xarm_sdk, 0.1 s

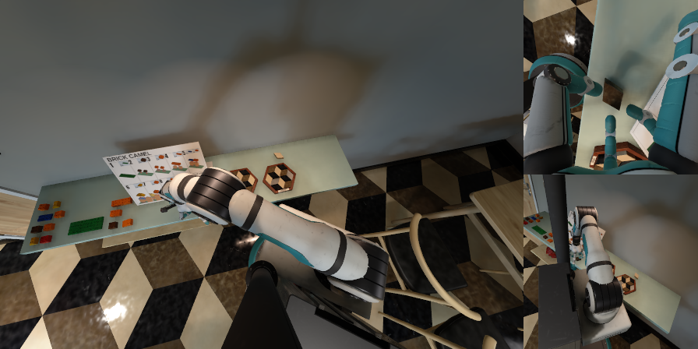R 61 625 39, 0 0 -100, 100 -6 0, 49, tips 0 -32 133, 113 -37 129, 19 27 134, -20 26 134, -112 -36 129. Base. Camera -5 215 936, 38 16 -91, 40 -92 0
arm.set_servo_cartesian([61.5, 625.4, 38.6, 179.8, 0.1, 86.3])
arm.set_gripper_position(265)
arm.move_thumb(0.0, -32.3, 133.0)
arm.move_index(112.8, -36.7, 129.0)
arm.move_middle(19.4, 26.6, 133.7)
arm.move_ring(-19.5, 26.4, 133.6)
arm.move_little(-112.5, -36.4, 129.2)
base.move(0.0, 0.0, 0.0)

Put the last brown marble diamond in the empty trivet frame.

arm.set_servo_cartesian([63.1, 625.0, 38.9, 179.8, 0.2, 101.4])
arm.set_gripper_position(271)
arm.move_thumb(0.0, -34.0, 134.5)
arm.move_index(112.7, -36.7, 129.2)
arm.move_middle(18.7, 26.0, 133.3)
arm.move_ring(-18.7, 26.1, 133.0)
arm.move_little(-112.8, -36.6, 128.9)
